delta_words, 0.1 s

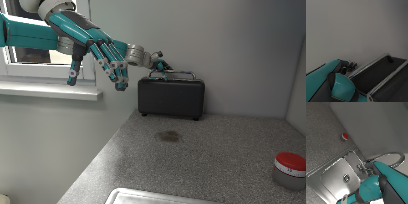R -78 57 269, 0 100 0, 98 0 -19, 63, tips 10 -8 81, 14 69 82, 3 70 83, -8 70 80, -19 69 68. L 61 126 749, 66 75 5, -29 32 -90, 63, tips 9 9 81, 14 -70 82, 2 -70 82, -8 -70 80, -18 -69 67. Camera 300, 0 30 95, 100 -1 0

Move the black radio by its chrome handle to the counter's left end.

R right 0 L up 5 tipaway 0t499497501i500499500m500500500r500500500l500499500
